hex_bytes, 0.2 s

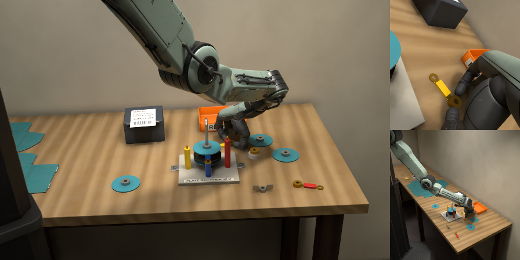R 79 680 1180, -3 100 4, -62 -5 79, 14, tips 23 32 128, 23 77 130, 8 53 77, -14 51 69. Base. Camera 1528, -2 47 88, 100 5 0

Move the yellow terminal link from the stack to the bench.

800800800800800800D378007EB7FE8057F880980080781C8017EC833800800800
